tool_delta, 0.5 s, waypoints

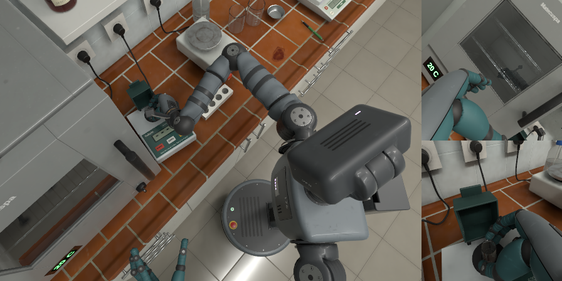R -201 880 418, -62 78 4, 3 -3 100, 35, tips 15 21 125, 23 71 125, 6 71 125, -10 41 60, -22 40 54. L -112 676 -32, -19 1 98, 98 5 18, 96, tips 15 12 123, 21 -106 124, 4 -106 125, -13 -107 122, -28 -104 102. Camera 958, 1 94 33, 100 -1 0

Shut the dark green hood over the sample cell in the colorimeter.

R530500461507501492507t500497500i500504500m500504500r500499507l501499506 L500500500500500500500
